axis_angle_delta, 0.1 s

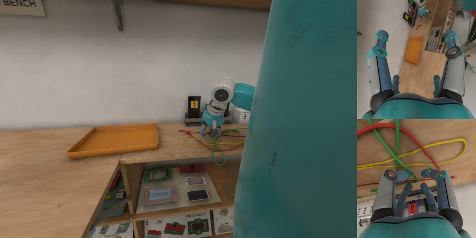R 274 -551 45, 27 -33 -90, 87 -32 38, 31, tips 0 -22 123, 22 0 123, 0 22 123, -22 0 123. L 343 41 443, 6 -83 -55, -100 -2 -9, 126, tips 0 73 123, 73 0 123, 0 -73 123, -73 0 123. Base. Head -57 20. Camera 127 -78 282, 51 -79 -34, -84 -54 0

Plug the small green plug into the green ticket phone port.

right position: -1.1 -1.4 2.7; rotation: 0.54 0.78 -0.32 0.1; gripper: 3.0; thumb: 0.0 0.0 0.0; index: 0.0 0.0 0.0; middle: 0.0 0.0 0.0; ring: 0.0 0.0 0.0
left position: 0.0 0.0 0.0
base: 0.0 0.0 0.0
